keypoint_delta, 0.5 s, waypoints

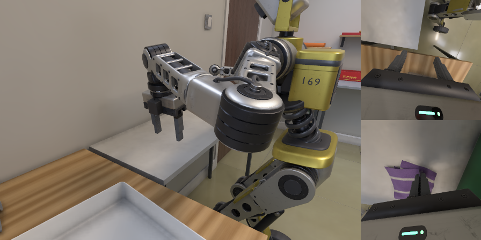R 185 383 1251, -6 99 -14, 37 15 92, 3. L -32 254 573, 10 98 14, 79 1 -61, 70. Base. Camera 413, 0 35 94, 100 -1 0

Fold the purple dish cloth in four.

R512500515490499505493499493 L500500500 B500500500
